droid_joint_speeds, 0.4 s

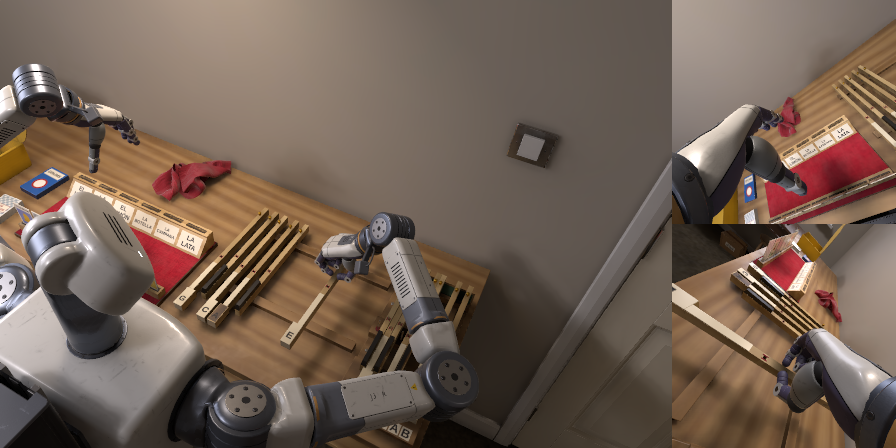R joints 74 47 -67 94 107 -75 -48, 533 -148 99, 0 2 -100, -1 100 2, 2, tips 18 34 106, 18 58 108, 7 44 69, -10 41 61, -22 40 55. L joints 110 78 -65 120 92 -100 42, 420 343 330, 0 0 -100, -100 0 0, 96, tips 15 12 123, 21 -106 124, 4 -106 125, -13 -107 122, -28 -104 102. Torso joints 593. Base. Camera -186 -459 1031, 65 29 -70, 46 -89 6

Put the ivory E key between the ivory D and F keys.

[-0.08, 0.35, 0.12, -0.22, 0.22, -0.27, -0.54, 1.00, 0.000, 0.000, 0.000, 0.000, 0.000, 0.000, 0.000, 0.000, 0.000, 0.000, 0.000, 0.000, 0.000, 0.000, 0.000, 0.00, 0.00, 0.00, 0.00, 0.00, 0.00, 0.00, 0.00, 0.000, 0.000, 0.000, 0.000, 0.000, 0.000, 0.000, 0.000, 0.000, 0.000, 0.000, 0.000, 0.000, 0.000, 0.000, 0.002, 0.000, 0.000, 0.000]
